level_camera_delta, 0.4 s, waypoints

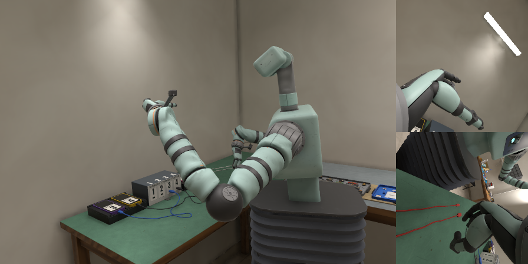R 160 463 1495, -34 94 1, 0 1 -100, 17, tips 14 19 90, 14 59 91, 5 37 62. L -131 70 1049, 35 -5 93, 92 21 -34, 61, tips 13 11 103, 13 -89 104, 5 -37 63. Base. Camera 566, -1 17 99, 100 5 0

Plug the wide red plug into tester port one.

R474509451499451500499t500500500i500500500m500500500 L500500500500500500499t500500500i501500500m500501501 B500500500
